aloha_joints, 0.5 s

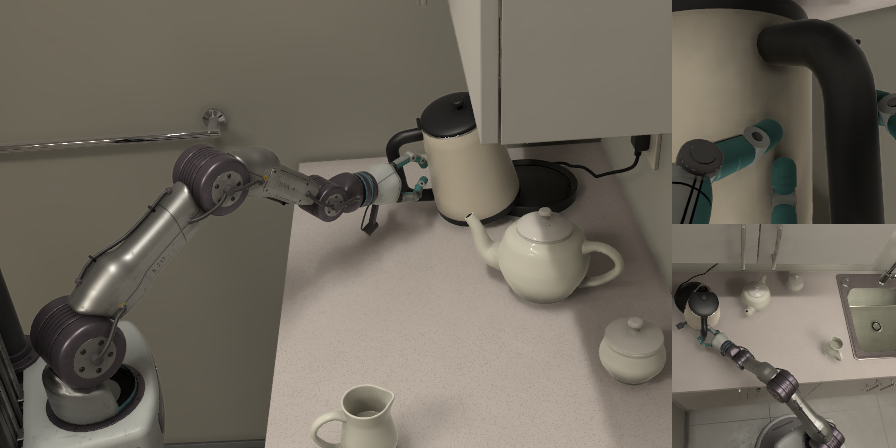R joints -24 53 77 -26 -54, 673 276 89, 88 39 -25, -20 80 57, 38, tips 0 -8 123, 40 23 122, -19 11 123. Torso joints 577. Camera 206 -1058 913, 19 82 -54, 96 -28 -9
[-0.420, 0.933, 1.345, -0.456, -0.941, 0.32, 0.000, -0.008, 0.123, 0.040, 0.023, 0.122, -0.019, 0.011, 0.123, 0.577]

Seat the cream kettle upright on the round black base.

[-0.372, 0.877, 1.451, -0.466, -0.807, 0.30, 0.000, -0.008, 0.123, 0.038, 0.023, 0.126, -0.019, 0.011, 0.123, 0.577]
